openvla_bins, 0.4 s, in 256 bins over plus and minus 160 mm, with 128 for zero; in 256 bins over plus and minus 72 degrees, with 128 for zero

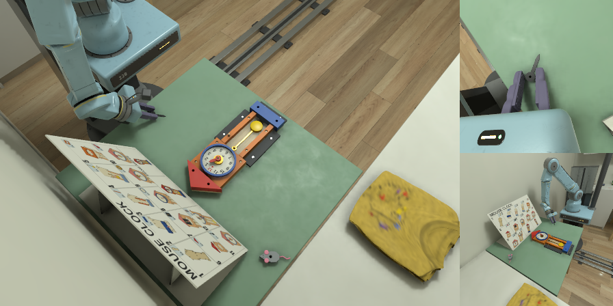R -226 -110 995, 65 10 75, 36 83 -42, 20. Base. Camera 1610, 1 -46 -89

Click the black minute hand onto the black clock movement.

128 126 126 128 128 128 35 128 128 128
